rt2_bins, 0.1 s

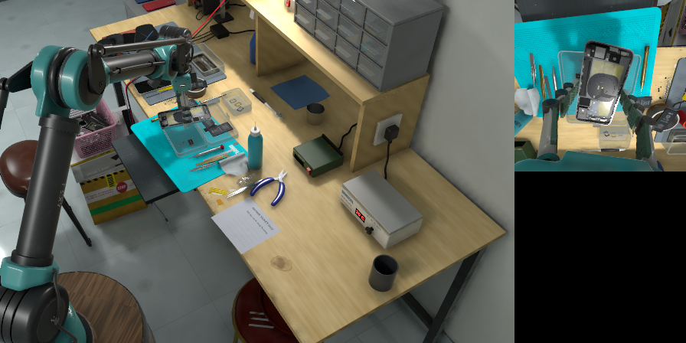R 236 733 82, 0 0 -100, -53 85 0, 77. Camera 765 -401 1107, -18 67 -72, 97 25 0

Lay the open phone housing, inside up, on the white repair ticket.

0 137 113 129 128 127 115 98
